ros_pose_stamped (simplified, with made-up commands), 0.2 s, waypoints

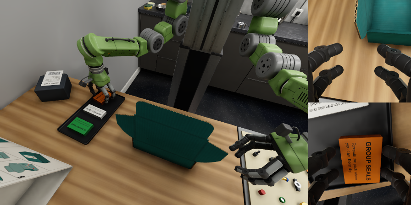R 452 -409 906, 0 0 -100, -27 -96 0, 64, tips 19 -40 146, 18 39 146, -18 40 147, -18 -40 146. L 647 161 1039, 18 -65 -73, -98 -9 -15, 47, tips 18 32 147, 18 -32 146, -18 -33 147, -18 31 146. Base. Camera 879 -53 1427, -67 -15 -73, -30 95 9
right_pose: {position: {x: 0.4524, y: -0.4085, z: 0.9058}, orientation: {x: 0.990, y: -0.138, z: -0.001, w: 0.000}}
right_gripper: {position: 0.0638}
right_thumb: {thumb_x: 0.0185, thumb_y: -0.0404, thumb_z: 0.1464}
right_index: {index_x: 0.0184, index_y: 0.0394, index_z: 0.1463}
right_middle: {middle_x: -0.0184, middle_y: 0.0400, middle_z: 0.1468}
right_ring: {ring_x: -0.0184, ring_y: -0.0402, ring_z: 0.1464}
left_pose: {position: {x: 0.6466, y: 0.1615, z: 1.0395}, orientation: {x: 0.671, y: -0.646, z: 0.313, w: 0.187}}
left_gripper: {position: 0.0474}
left_thumb: {thumb_x: 0.0183, thumb_y: 0.0319, thumb_z: 0.1469}
left_index: {index_x: 0.0184, index_y: -0.0315, index_z: 0.1462}
left_middle: {middle_x: -0.0184, middle_y: -0.0326, middle_z: 0.1467}
left_ring: {ring_x: -0.0184, ring_y: 0.0313, ring_z: 0.1461}
base: {forward: 0.0000, left: 0.0000, turn_left: 0.000}

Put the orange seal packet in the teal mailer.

right_pose: {position: {x: 0.4535, y: -0.4036, z: 0.9012}, orientation: {x: 0.990, y: -0.138, z: 0.000, w: 0.000}}
right_gripper: {position: 0.0684}
right_thumb: {thumb_x: 0.0185, thumb_y: -0.0417, thumb_z: 0.1464}
right_index: {index_x: 0.0184, index_y: 0.0420, index_z: 0.1464}
right_middle: {middle_x: -0.0184, middle_y: 0.0422, middle_z: 0.1469}
right_ring: {ring_x: -0.0184, ring_y: -0.0426, ring_z: 0.1465}
left_pose: {position: {x: 0.6466, y: 0.1616, z: 1.0394}, orientation: {x: 0.671, y: -0.646, z: 0.312, w: 0.187}}
left_gripper: {position: 0.0473}
left_thumb: {thumb_x: 0.0183, thumb_y: 0.0317, thumb_z: 0.1472}
left_index: {index_x: 0.0184, index_y: -0.0317, index_z: 0.1460}
left_middle: {middle_x: -0.0184, middle_y: -0.0327, middle_z: 0.1467}
left_ring: {ring_x: -0.0184, ring_y: 0.0314, ring_z: 0.1461}
base: {forward: -0.0001, left: 0.0001, turn_left: 0.000}
